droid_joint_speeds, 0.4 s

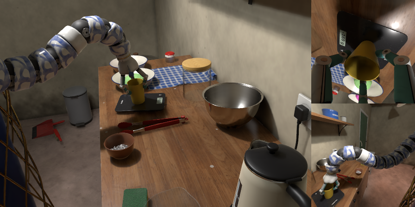R joints -71 15 -7 19 -10 -34 -123, 276 582 98, 6 27 -96, -95 -29 -14, 65, tips 0 -40 147, 35 20 146, -36 20 146. Torso joints 776. Camera 1016 -288 594, -53 72 -46, 83 56 -8

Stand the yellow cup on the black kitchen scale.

[0.00, 0.00, 0.00, 0.00, 0.00, 0.00, 0.00, 0.42, 0.000, -0.038, -0.001, 0.034, 0.016, 0.001, -0.036, 0.021, 0.001, 0.000]
